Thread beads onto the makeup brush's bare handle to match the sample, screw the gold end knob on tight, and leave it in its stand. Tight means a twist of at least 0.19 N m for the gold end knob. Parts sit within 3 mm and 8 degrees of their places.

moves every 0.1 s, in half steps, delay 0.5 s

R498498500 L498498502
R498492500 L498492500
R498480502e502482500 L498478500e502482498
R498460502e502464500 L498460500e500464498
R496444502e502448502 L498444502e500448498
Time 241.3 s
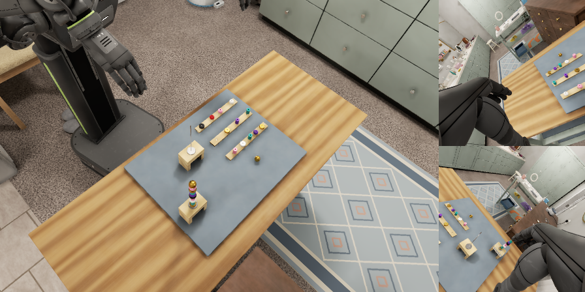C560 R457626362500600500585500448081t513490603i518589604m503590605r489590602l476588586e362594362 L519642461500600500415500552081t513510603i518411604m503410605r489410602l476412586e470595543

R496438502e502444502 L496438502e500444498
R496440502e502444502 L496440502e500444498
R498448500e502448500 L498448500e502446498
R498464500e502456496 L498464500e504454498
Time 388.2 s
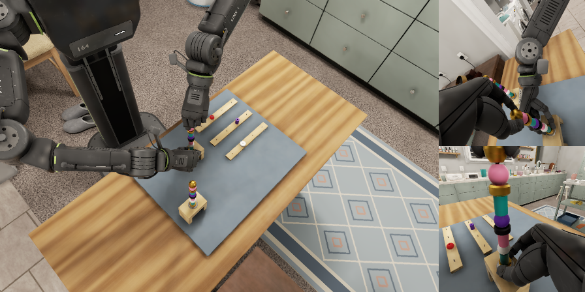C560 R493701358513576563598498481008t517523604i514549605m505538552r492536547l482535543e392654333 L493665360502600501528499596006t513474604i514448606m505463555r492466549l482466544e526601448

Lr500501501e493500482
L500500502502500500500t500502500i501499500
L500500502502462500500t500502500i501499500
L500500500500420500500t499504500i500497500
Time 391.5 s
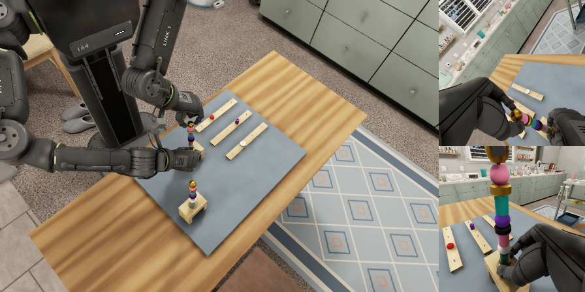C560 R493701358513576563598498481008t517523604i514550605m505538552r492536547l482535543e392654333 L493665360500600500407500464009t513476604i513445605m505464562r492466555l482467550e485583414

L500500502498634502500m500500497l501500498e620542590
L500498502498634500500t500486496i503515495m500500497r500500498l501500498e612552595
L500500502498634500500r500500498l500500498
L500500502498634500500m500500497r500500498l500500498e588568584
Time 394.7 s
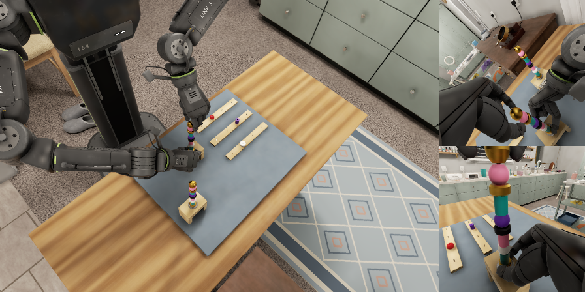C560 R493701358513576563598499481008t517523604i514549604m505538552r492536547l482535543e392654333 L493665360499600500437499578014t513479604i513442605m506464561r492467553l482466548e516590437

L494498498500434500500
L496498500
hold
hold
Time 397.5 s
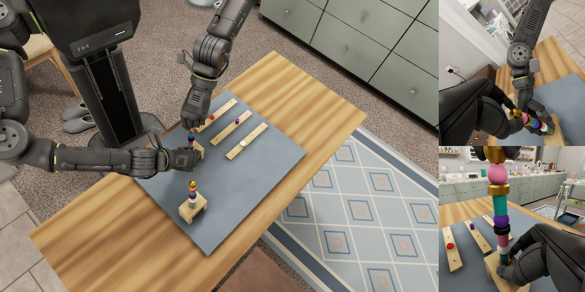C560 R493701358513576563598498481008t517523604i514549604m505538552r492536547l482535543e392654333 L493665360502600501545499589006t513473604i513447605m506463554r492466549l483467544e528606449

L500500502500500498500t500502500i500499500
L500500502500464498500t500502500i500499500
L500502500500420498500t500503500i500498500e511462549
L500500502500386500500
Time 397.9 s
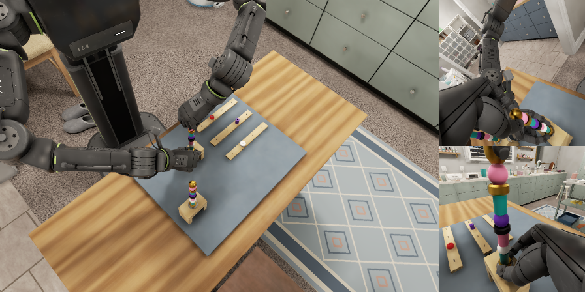C560 R493701358513576563598499481008t517523604i514549604m505538552r492536547l482535543e392654333 L493665359500600500591500541007t513474604i513446605m506463553r492466548l482466544e528618440

L500498502498372500500
L498498502498370502500t500501500m500500503r500500502l501500501e474390530
L498498502498374502500t500501500e462394506
L496498502498374502500m500500504l500500501e459418485
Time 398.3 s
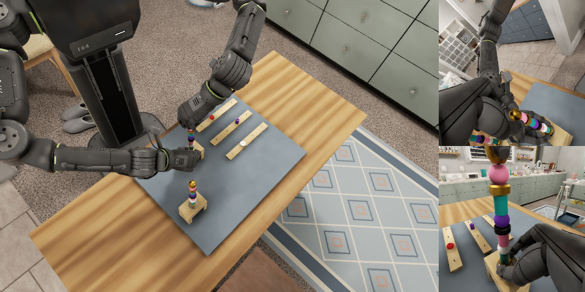C560 R493701358513576563598498481008t517523604i514549604m505538552r492536547l482535543e392654333 L493665360501600500589499546010t513476604i513444605m506464554r492467549l482467545e528619439

L498498502498372500500t500501500m499500504r500500502l500500501
L498498498498368500500m500500502l500500501
L500498498498364498500m500500502r500500502l500500501e445462423
L500498496498364498500l500500501e428460408
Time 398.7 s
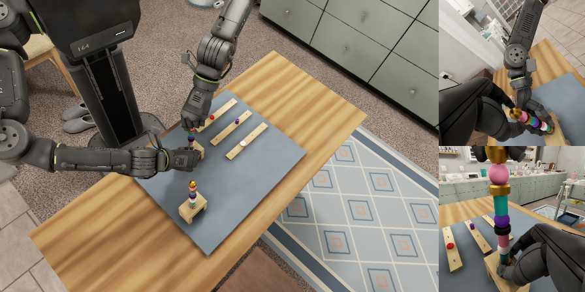C560 R493701358513576563598499481008t517523604i514549604m505538552r492536547l482535543e392654333 L494665360501600501535499594012t513478604i512442605m506464555r492467550l482467545e528606448

L500498498500364498500m500500502r500500502l500500501e405452402
L500498500500364498500l500500501e387450403
L498500502502364498500t500501500m500500502l500500501e382460405
L498500502502364498500r500500501l501500501e378474412
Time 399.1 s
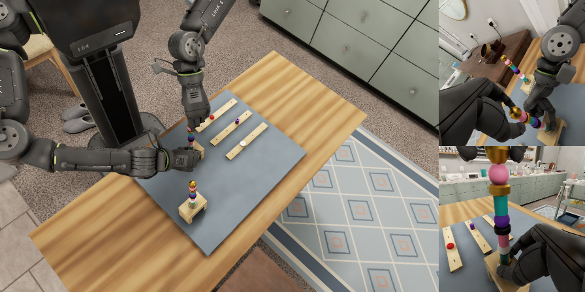C560 R493701358513576563598499481008t517523604i514549604m505538552r492536547l482535543e392654333 L493665360499600501463499593013t513479604i513442605m506464559r492467552l482467546e521594444

L498500500502366498500m499499501l501500501e382490417
L496498500502392498500r500499501l500500501e404500436
L496498500502434500500l500500501
Ll500500501
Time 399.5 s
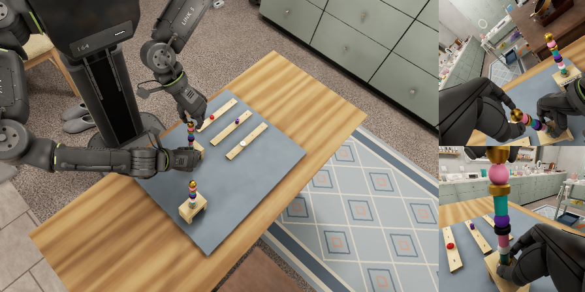C560 R493701358513576563598498481008t517523604i514549605m505538552r492536547l482535543e392654333 L493665360499600500408499539013t513479604i513442605m506464561r492467554l482467548e507586430

L500500502
hold
hold
L498500500500502500500t500497500i500504500
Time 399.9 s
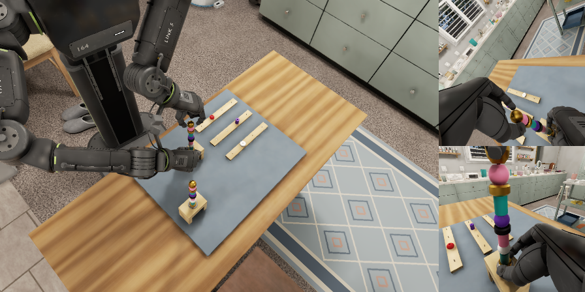C560 R493701358513576564598498481008t517523604i514550605m505538552r492536547l482535543e392654333 L493665360501600500405500469014t513480604i513442605m505463562r492466555l482468549e488582416

Lt500496500i500506500
L500500502500504500500t500496500i500506500
L500500502500510500500t500496500i501506500
L500500502500546500500t500497500i500501499e529494522
L500500502500586500500t500498500i501505499
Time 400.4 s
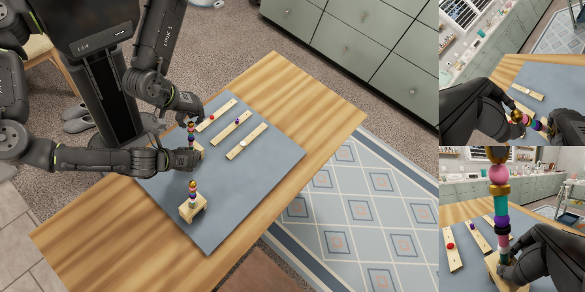C560 R493701358513576563598498481008t517523604i514550605m505538552r492536547l482535543e392654333 L493665360500600500407500463014t513480604i513442605m505463562r492466555l482468550e486583414

L502500502500618500500t500493498i501511497m500500498r500500498l500499499e574486563
L500500502500630502500t501488496i503516495l501500498e601504576
L500500502500634502500t501486495i503516494m500500497r500500497l501500498e614522585
L500500502498634502500t501485495i503517494m500500497l501500498e620542590
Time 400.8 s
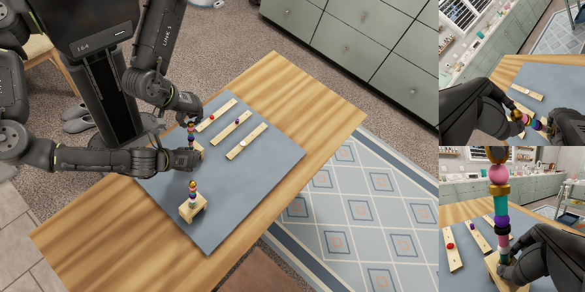C560 R493701358513576563598498481008t517523604i514550605m505538552r492536547l482535543e392654333 L493665360500600500407500464009t513476604i513446606m505463562r492466555l482468550e486583415

L500500502498634500500r500500498l500500498e612552593
L500500502498632500500m500500497r500500498l500500498
L500500502498632500500r500500498l500500498e586568583
L500500502498632502500
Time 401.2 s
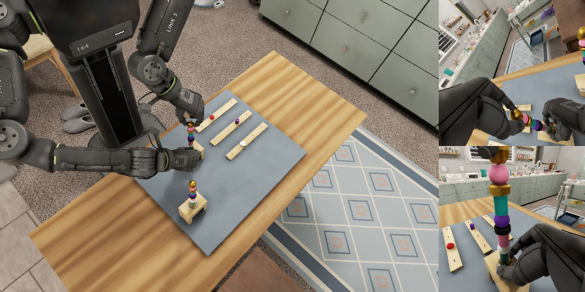C560 R493701358513576563598498481008t517523604i514550605m505538552r492536547l482535543e392654333 L493665360501600501401501512007t513475604i513448606m505463561r492466554l482467549e496581423

L502500500498630502500m501500498r500500498l500499498e564584554
L502498498498626502500e556602532
L502500498498626502500
L502500500500628502500t501487496m500500498r499499498l500499499
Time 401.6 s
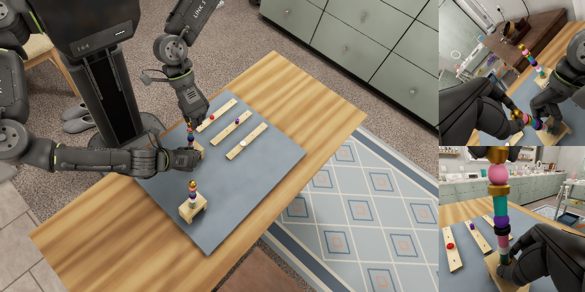C560 R493701358513576563598498481008t517523604i514549604m505538552r492536547l482535543e392654333 L493665360500600501439500579006t514474604i514448606m505463558r492466552l483467546e515588438

L502500500500634502500
L500498500498632502500t501489497i502515495e489564431
L498498500498600504500t500495499i500506498m500500501r500500501
L496498500498556502500t500501500i500499500l500501501
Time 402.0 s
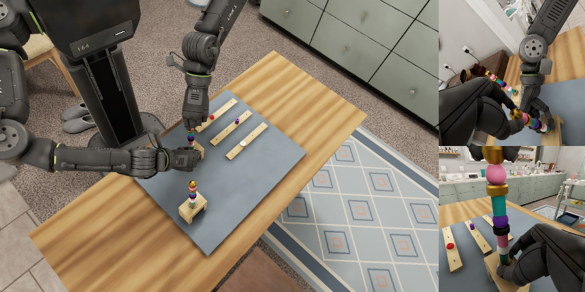C560 R493701358513576563598498481008t517523604i514549604m505538552r492536547l482535543e392654333 L493665360501600501519499598006t513474604i514448606m506463555r492466549l482466544e526601448

L498500502i500499500r501501501
L500500502500500500500t500502500i500499500
L502500502500464500500t500502500i500499500e508484524
L502500502500420498500t500504500i500496500
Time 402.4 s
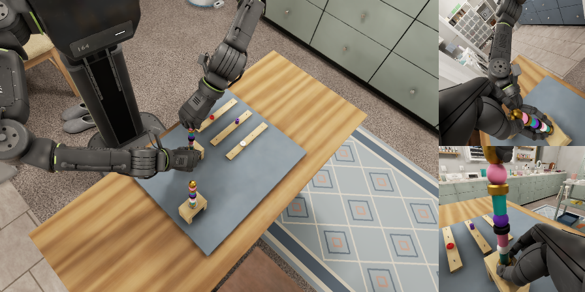C560 R493701358513576563598499481008t517523604i514549604m505538552r492536547l482535543e392654333 L493665360501600501575498566006t513474604i514448606m506463553r491465548l482465543e529617443

L500500502500386498500t500503500i500495499m500499503r499500503l501501502e508434562
L498498502498372500500m500500505l501501504
L496498502498372502500i500499499m500500505r500501503
L496498502498378502500m499501504r500500502
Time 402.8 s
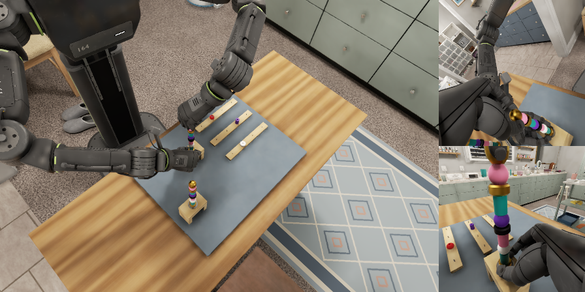C560 R493701358513576563598498481008t517523604i514549604m505538552r492536547l482535543e392654333 L493665360500600500593500537009t513476604i513445606m506463554r492466549l482466544e528619438

L496498502498378502500m499501503r500500502l500500502e461420487
L498498500498374500500i499501500r500500502
L500498498498368500500
L502498496498366498500r500500501l500500501e445462423
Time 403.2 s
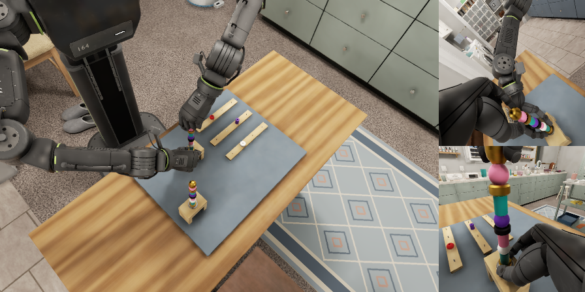C560 R493701358513576563598499481008t517523604i514549604m505538552r492536547l482535543e392654333 L493666360502600501560498580015t513479604i513441605m506463557r492466551l482467546e529610447

L500498498498364498500r500499501e428460410
L498498498500364498500e410454404
L498500500500364498500e387452401
L498500500502364498500e382462405
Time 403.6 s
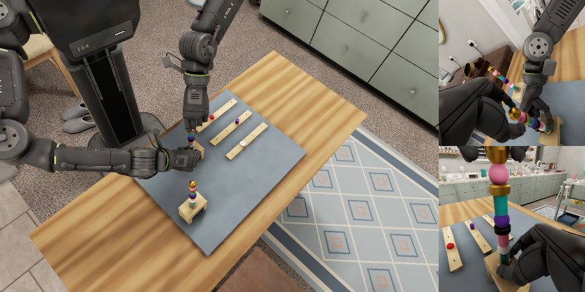C560 R493701358513576563598498481008t517523604i514549604m505538552r492536547l482535543e392654333 L493666360500600501492499600014t513479604i513441605m505464562r492467554l482467549e523595447

L498500500502364498500e382476411
L498498502502364498500e387492419
L496498500502388498500e402498436
L496498500500430500500
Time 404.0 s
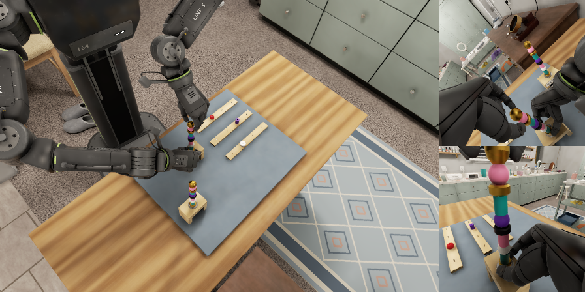C560 R493701358513576563598499481008t517523604i514549604m505538552r492536547l482535543e392654333 L493665360499600500425499566014t513479604i513441605m505464562r492466555l482468550e512589434

hold
hold
hold
hold
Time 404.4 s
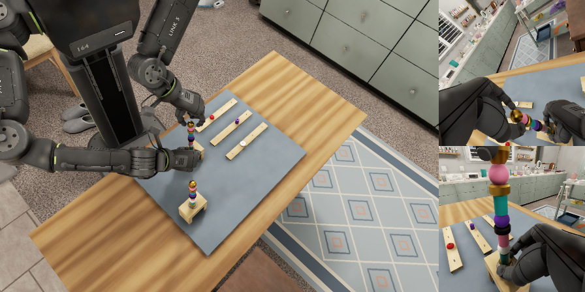C560 R493701358513576563598498481008t517523604i514549604m505538552r492536547l482535543e392654333 L493665360500600500400500493014t513479604i513441605m505464562r492466555l482467550e493583419

hold
hold
hold
hold
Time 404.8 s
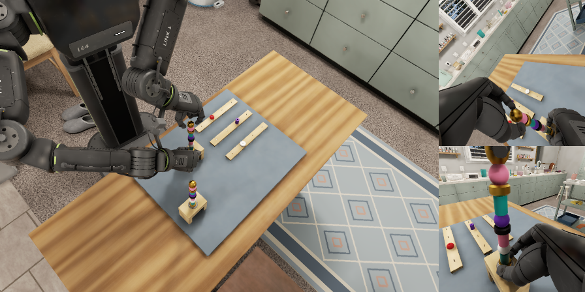C560 R493701358513576563598498481008t517523604i514550605m505538552r492536547l482535543e392654333 L493665360500600499407500463014t513479604i513441605m505464562r492466555l482467550e486583415

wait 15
L500500502t500497500i500503500
L500500502500502500500t500496500i500504500
Li500504500
L500500502500510500500t499497500i500505500
L502500502500546500500t499497500i500505500e529494520
L502500502500588500500t500497500i500501500
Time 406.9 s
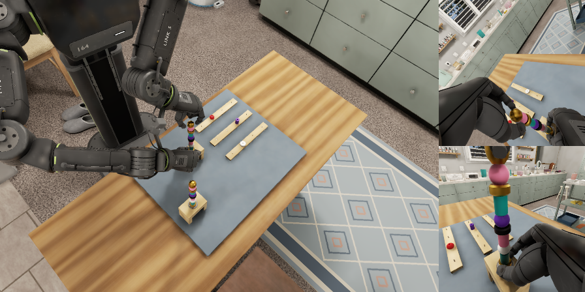C560 R493701358513576563598498481008t517523604i514550605m505538552r492536547l482535543e392654333 L493665360500600500407500463014t513479604i513441605m505464562r492466555l482467550e486583414

L502500504500618500500t500499500i500503499e572486563
L500500504500630500500t501493498i502509497m500499499r500500499l500500499e599506576
L500500502500634500500t501487496i503514496m500500497r500500497l500500498e614524583
L500500502500634502500t501486495i503515495l501500498e620542590
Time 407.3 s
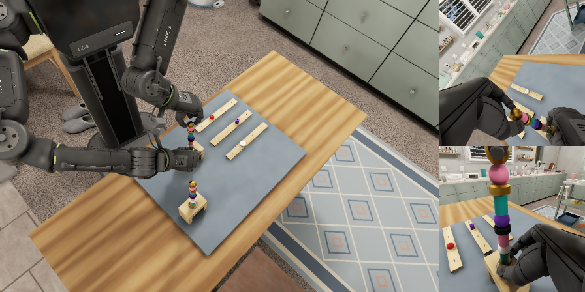C560 R493701358513576563598498481008t517523604i514550605m505538552r492536547l482535543e392654333 L493665360500600500406500466008t513475604i513446606m505464562r492466555l482467550e486583415

L500498500498634502500i502515495m500500497l501499498
L500498502498634500500t500487496m500500497r500500498l501499498
L500498502498634500500r500500498l500500498e588566584
L500498502498632500500t501487496m500500497r500500498l500500498
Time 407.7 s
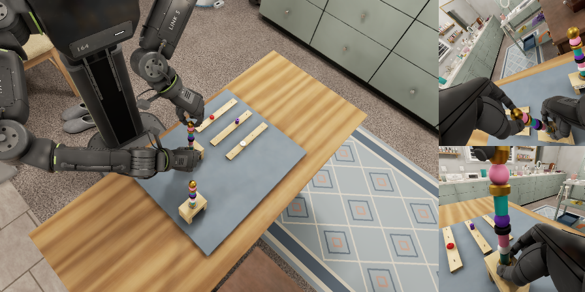C560 R493701358514576563598498481008t517523604i514550605m505538552r492536547l482535543e392654333 L493665360500600500405500531007t513474604i513447605m505463561r492466555l482467549e496581423

L500498500498628502500e563584550
L502498500498624502500m500500498r500500498l500500498
L502500498498626502500m500499498r500500498
L502498500498630502500
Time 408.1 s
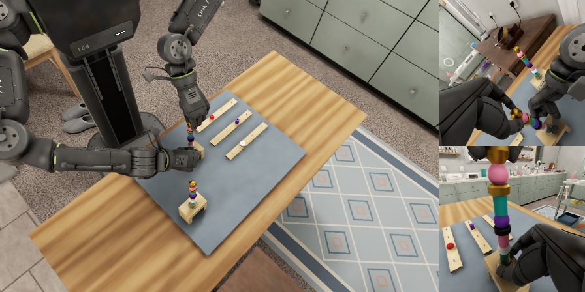C560 R493701358513576563598498481008t517523604i514549604m505538552r492536547l482535543e392654333 L493665360500600501446499584006t513473604i513447605m505463558r492466552l483467547e515588438

L500498500498634502500
L498498500498634502500t501489497i502513496r500499499l500499500e494576434
L496498500498600502500t500495499i501506499
Lt499500500i500499500r500500501l500501500
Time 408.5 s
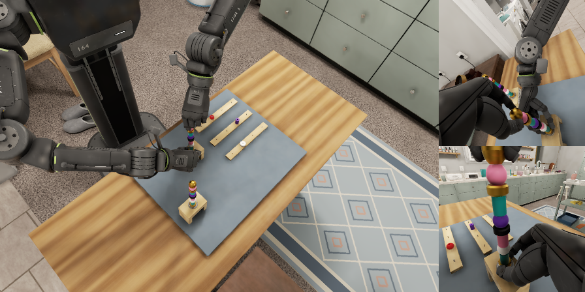C560 R493701358513576563598498481008t517523604i514549604m505538552r492536547l482535543e392654333 L493665360501600501519499598006t513473604i513447605m505463555r492466550l482467545e526600448

Lt500501500i500499500r500501501l500501500
L500500504500500500500t500502500i500498500
L500500502500464498500i500498500
L502502502502420498500t500503500i500497500e511464547
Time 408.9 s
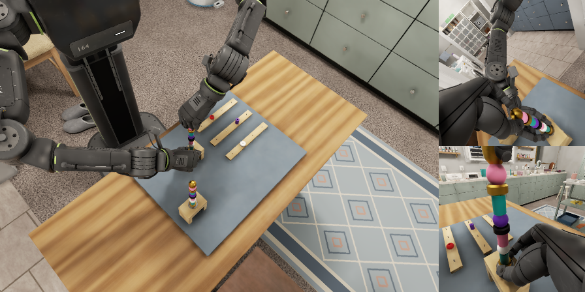C560 R493701358513576563598499481008t517523604i514549604m505538552r492536547l482535543e392654333 L494665360501600500581499559006t513474604i513447605m505462553r492466548l482467544e529617443

L500500502500386498500
L500498502498372500500m500501504r500500502l500500502
L496496502496372502500t500501500m500501506r500500503l500500503e476394530
L496498502498374502500t500501500m500501506r500501503l501501503e466402506
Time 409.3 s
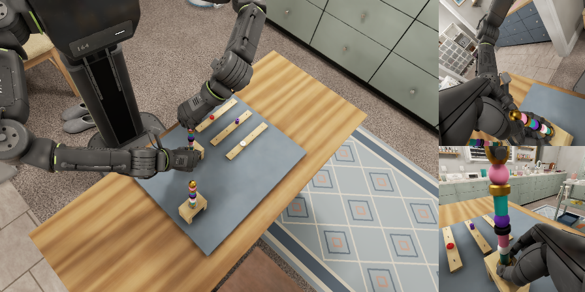C560 R493701358513576563598498481008t517523604i514549604m505538552r492536547l482535543e392653333 L493665360500600500592500539010t513476604i513444606m505462553r492466549l482467544e528620439

L496498502498374502500m500500504r500500502l500499503e465426484
L498498500498372502500t500501500r500500502l500500502
L500498498498368500500m500500502l500500502
L500498496498364498500r499500502e445462419
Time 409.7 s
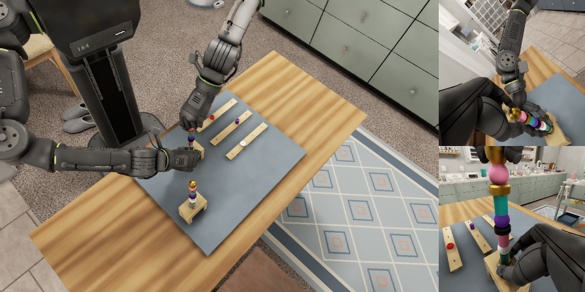C560 R493701358513576563598499481008t517523604i514549604m505538552r492536547l482535543e392654333 L494666360502600501560498580013t513478604i513442606m505463554r492466549l482467544e529611447

L500498496498364498500l500500501e426456407
L498498498500364498500e399442400
L498498500500364498500m500499501r500499501e385444403
L500498502502364498500e376452406
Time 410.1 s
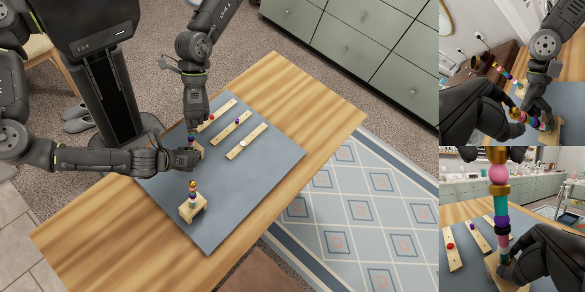C560 R493701358513576563598498481008t517523604i514549604m505538552r492536547l482535543e392654333 L493666360500600501481499598014t512479604i513441606m505464560r492467553l482467548e524597447

L500498500502364498500e374468412
L498500500502364498500e376484418
L496500500502392498500e400496436
L494498500500434500500
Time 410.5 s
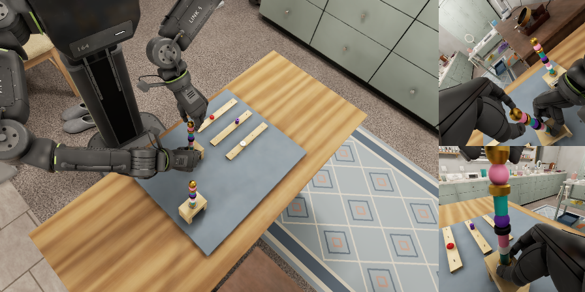C560 R493701358513576563598499481008t517523604i514549604m505538552r492536547l482535543e392654333 L493666360499600500418499557014t512479604i513441606m505464561r491467554l482467550e513590433

hold
hold
L502500502
hold
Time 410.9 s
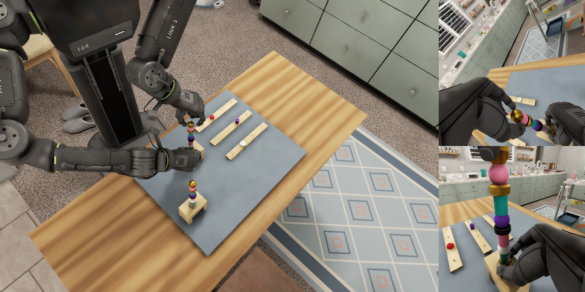C560 R493701358513576564598498481008t517523604i514549604m505538552r492536547l482535543e392654333 L493666360500600500402500481014t512479604i513441606m505463562r492466555l482467550e493583419

Lt500497500i500505499
L502500502500502500500t500495500i500507499
Li500506500
L502500502500504500500t500496500i500504500
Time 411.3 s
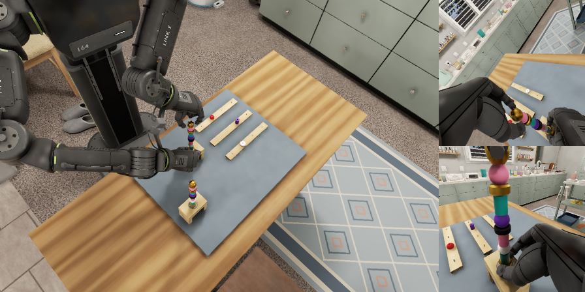C560 R493701358513576563598498481008t517523604i514549605m505538552r492536547l482535543e392654333 L493665360500600499407500463014t512479604i513441606m505463562r492466555l482467550e486583414

L502500500500514500500t500498499i500502499e510502503
L502500500500550500500t501494498i501506498m500500498r500500499l501500499e533496522
L502500502500590500500t501490497i501510497m500500497r500500497l501500498
L502500502500620500500e572488563
L500500504500632500500t500489497i502510497m500500497l501500498e601508576
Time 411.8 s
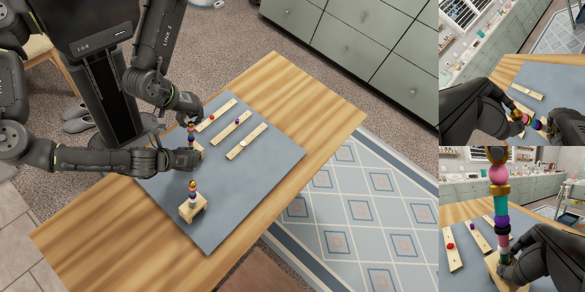C560 R493701358513576563598498481008t517523604i514549605m505538552r492536547l482535543e392654333 L493665360500600500407500464009t513476604i513446605m505463562r492466555l482467550e486583415

L500500502500634500500t500487496i502511496r500500498l501500498
L500500502500634502500t500486496i502512496m500500497r500500498e620544590
L500500502498634502500t500487496r500500498l500500498
L500500502498634502500m500500497r500500498l500500498
